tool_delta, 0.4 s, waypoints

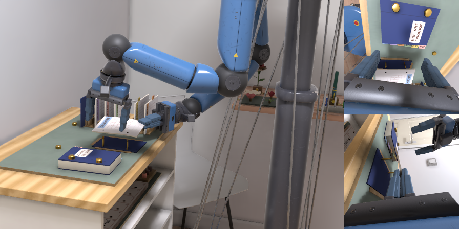R -70 474 1543, -70 6 -72, 3 -99 -11, 5. L -171 420 1378, -14 97 19, -95 -19 25, 94. Base. Camera 1412, 1 27 96, 100 -4 0

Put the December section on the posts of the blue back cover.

R500496501499499502495 L500500500 B500500500
